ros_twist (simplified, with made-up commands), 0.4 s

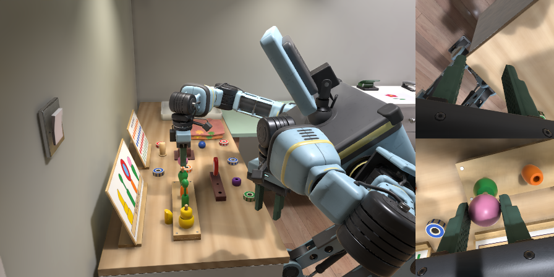R 556 -160 130, 0 0 -100, -1 100 0, 35. L 358 213 172, 0 1 -100, 62 -79 0, 44. Base. Camera 589 878 647, -10 -92 -39, -99 10 2

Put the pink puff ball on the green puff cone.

right_twist: {linear: {x: -0.001, y: 0.001, z: -0.047}, angular: {x: 0.00, y: 0.00, z: 0.01}}
right_gripper: {position: 0.024}
left_twist: {linear: {x: 0.000, y: 0.000, z: 0.000}, angular: {x: 0.00, y: 0.00, z: 0.00}}
left_gripper: {position: 0.044}
cmd_vel: {linear: {x: 0.000, y: 0.000}, angular: {z: 0.000}}
